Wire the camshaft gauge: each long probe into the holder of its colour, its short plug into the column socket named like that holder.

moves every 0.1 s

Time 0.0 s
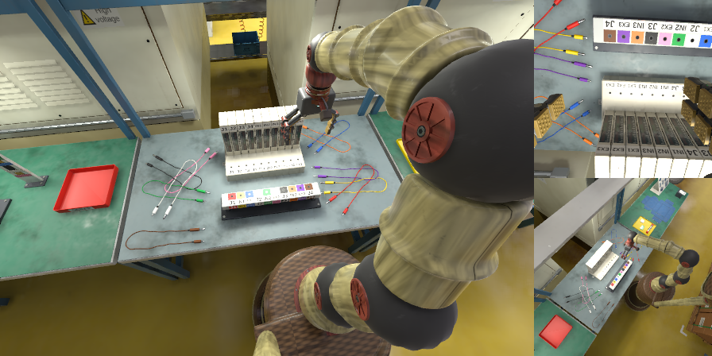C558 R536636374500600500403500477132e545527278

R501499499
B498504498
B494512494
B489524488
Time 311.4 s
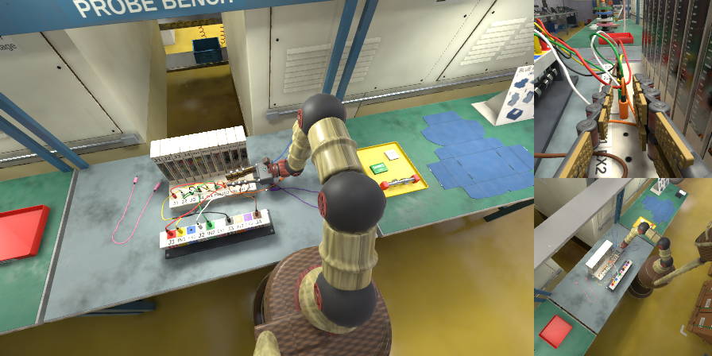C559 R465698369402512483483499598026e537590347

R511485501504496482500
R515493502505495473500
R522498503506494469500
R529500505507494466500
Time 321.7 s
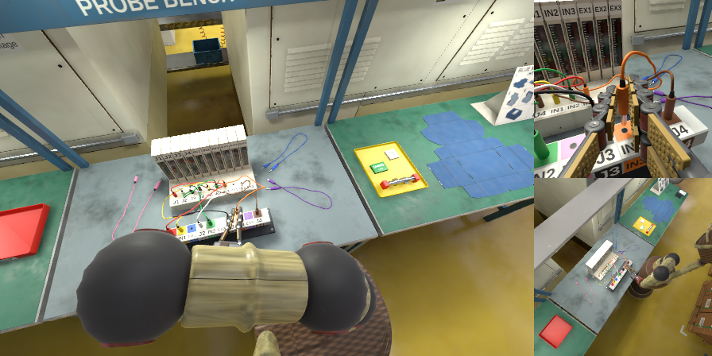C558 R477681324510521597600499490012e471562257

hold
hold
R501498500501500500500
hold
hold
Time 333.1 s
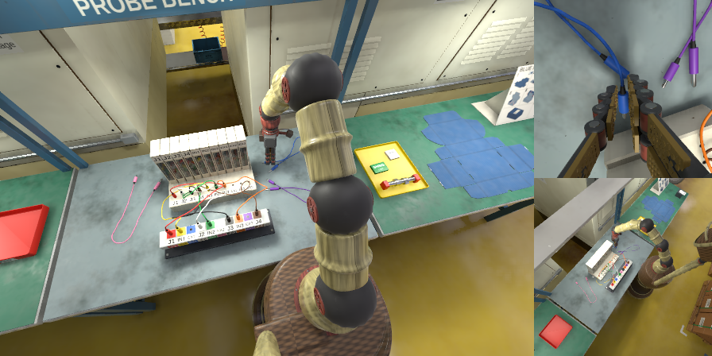C559 R508708401503599488490488401012e525564340

R507488481496532490500e495497500
R506488479495532490500e496498501
R505487478493533491500e497500502
R504488476492533491500e499503503
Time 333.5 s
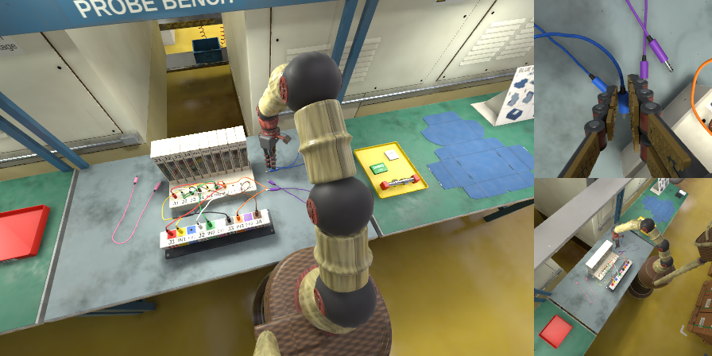C559 R509705393508597478446486417012e524562338

R503487476491532492500e501504504
R501487476490532493500e502504505
R499486476489532494500e504505506
R497486476489532494500e505505506
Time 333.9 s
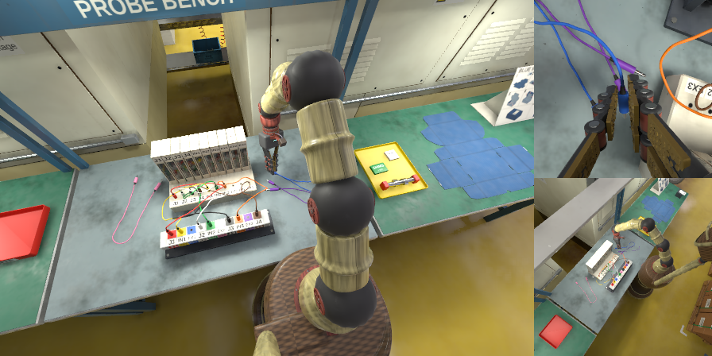C559 R509701385506593464417484446012e525561338

R494487476488531495500e505506507
R491487477487531496500e506507508
R488487479486531497500e508508510
R486488481485531498500e509509510
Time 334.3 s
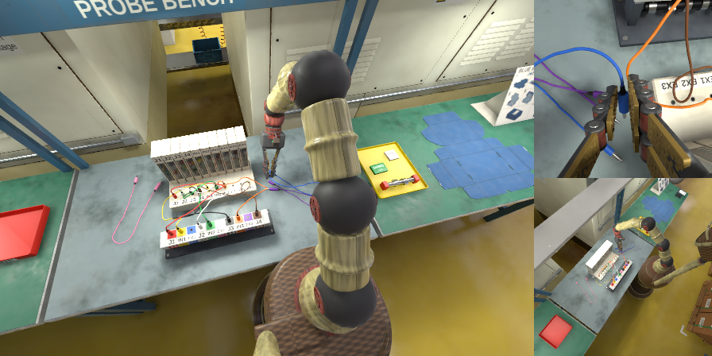C559 R505695375490584447401485495012e528562339

R482488483485531500500
R479489485484531501500
R476491487484530502500
R473493490483530504500
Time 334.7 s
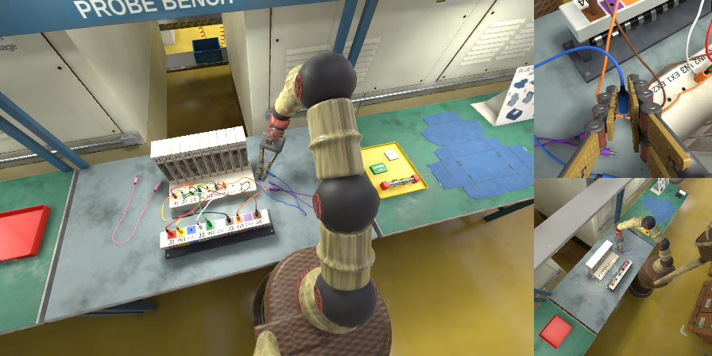C559 R495692369466571439408489539012e532564341

R470495493483530506500
R469496495483529507500
R468499498484529509500
R467501501485529511500
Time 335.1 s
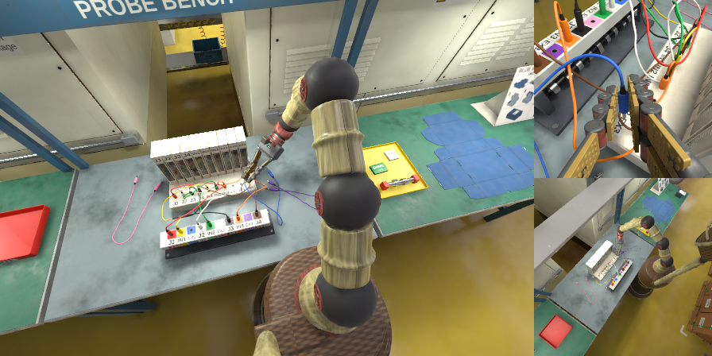C559 R482691368436552444432495573012e535569345

R467506502486529513500
R470508504487529514500
R476512504489527515500
R483513505492524514500
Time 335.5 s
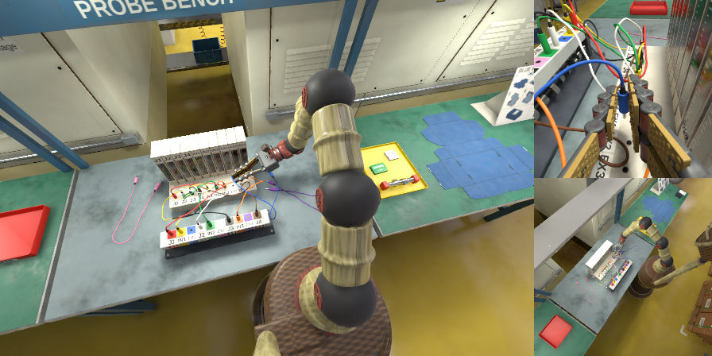C559 R471695370411529466464500593012e537577350

R490513503495519511500
R496510502498514508500
R500506500
R501502499500503502500
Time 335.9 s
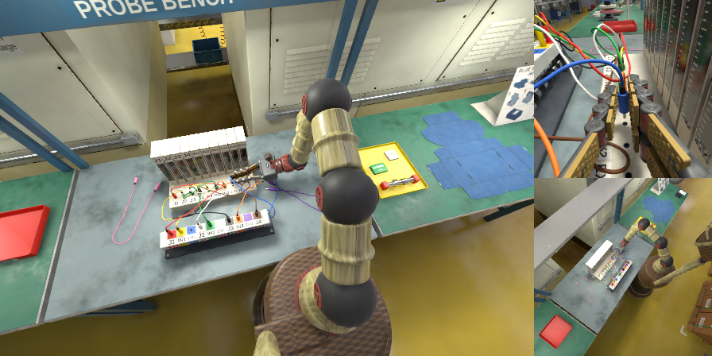C559 R469699371404520480480501598012e539585353

hold
Re498501505
hold
hold
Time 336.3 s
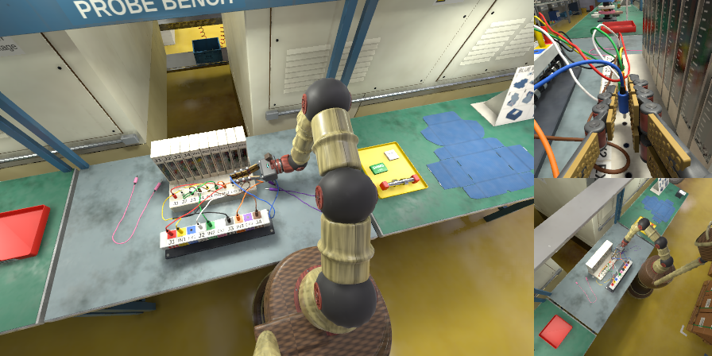C559 R469699371404519481480501598012e539585353

hold
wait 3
R500498498
hold
hold
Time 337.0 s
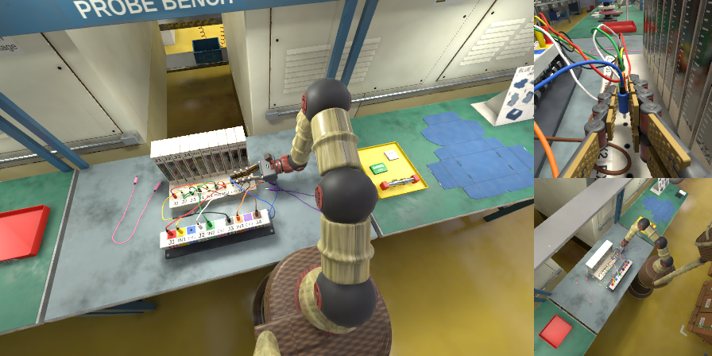C559 R469699370404519481480501598012e538585353

hold
R501502500
R501505500
R500506500
R500504500
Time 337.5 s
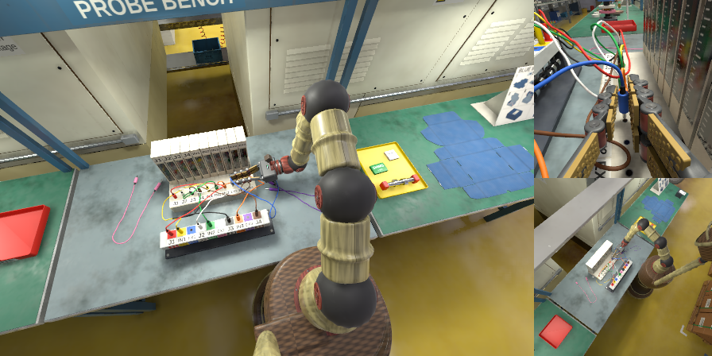C559 R469701370404519480480501598012e538587354

R501504499
R501505499
R501506499
R501507499
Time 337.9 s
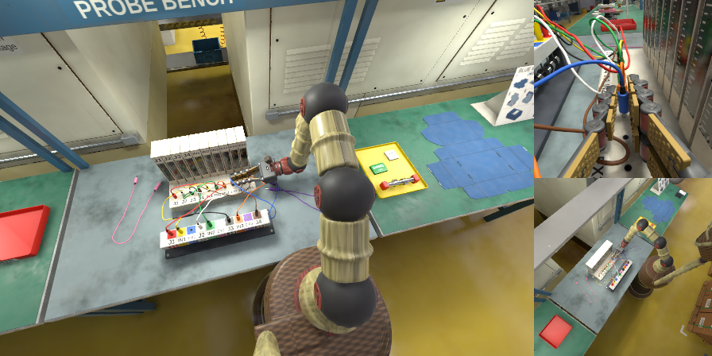C559 R469703371404519480480501598012e538589355

R501508499
R501508499
R500509499
R500509499
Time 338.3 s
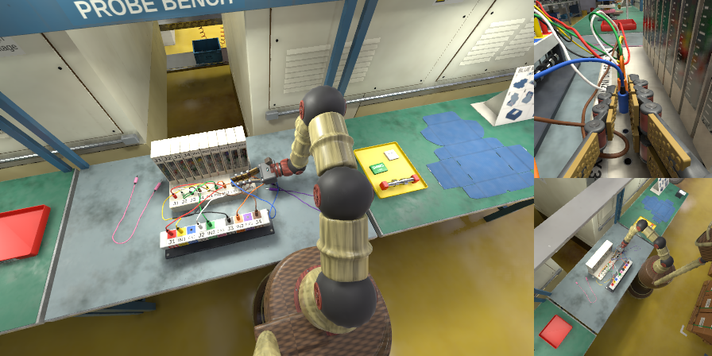C558 R469706371404518480480501598012e538593357

R500508499
hold
hold
hold
R500502499
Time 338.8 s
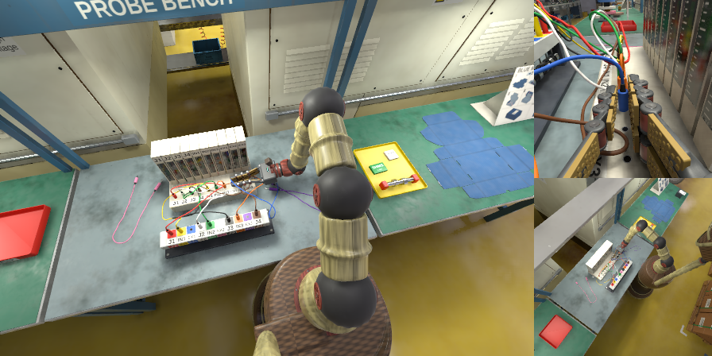C558 R468706372403517480480500598012e538594358

R500498499
R500497499
hold
hold
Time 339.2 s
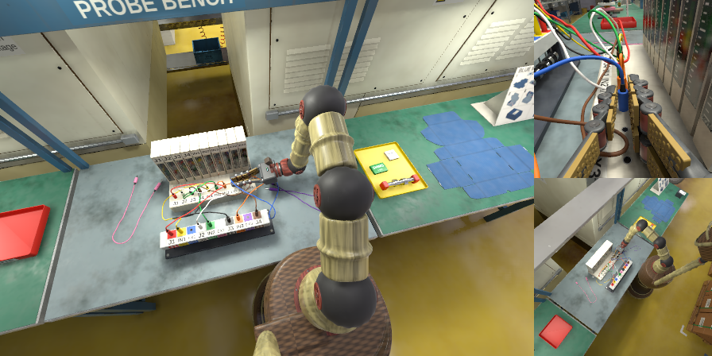C559 R469706371404519480480501598012e538592356

R500498499500500500511
hold
R500499499
R502498499
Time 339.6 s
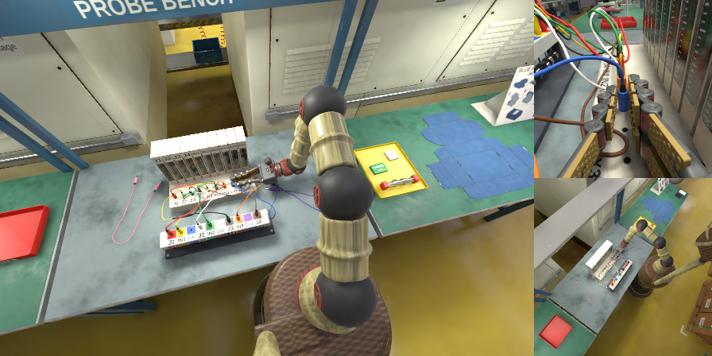C559 R469706371404519480480501598013e538592356

R507494500
R512488501
R515476502
R515469502501499500516
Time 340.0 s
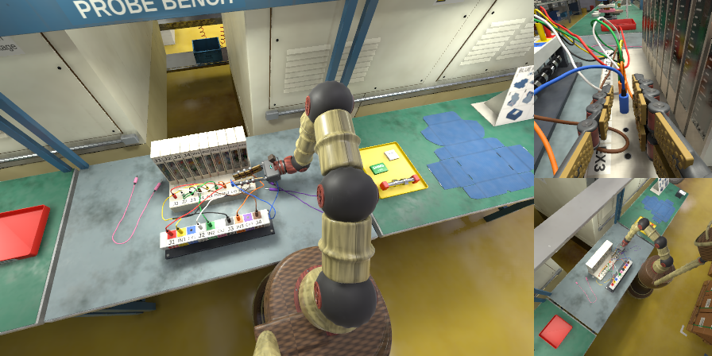C559 R473700371404519481480501598024e541588354

R512474500502492495500
R509486499505484490500
R511494499508478485500
R516498500512474484500
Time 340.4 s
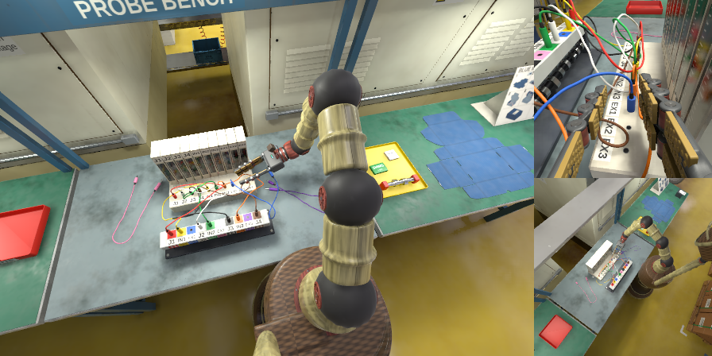C559 R477695371412532465463498593039e541578351

R521500501515472484500
R524502502517472486500
R526504503519472488500
R527505505520471490500
